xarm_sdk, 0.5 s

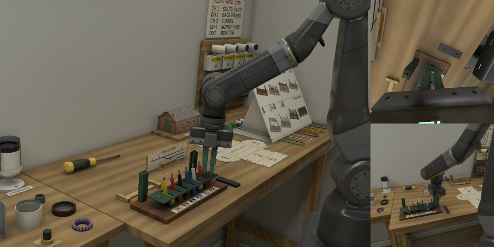R 435 53 53, 0 0 -100, -96 -27 0, 8. Base. Camera 104 1080 486, 35 -89 -28, -92 -39 8
arm.set_servo_cartesian([434.7, 52.6, 53.1, 179.8, 0.2, -74.2])
arm.set_gripper_position(59)
base.move(0.0, 0.0, 0.0)

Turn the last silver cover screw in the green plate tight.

arm.set_servo_cartesian([434.5, 52.2, 53.6, 180.1, 0.2, -137.2])
arm.set_gripper_position(0)
base.move(0.0, 0.1, 0.0)
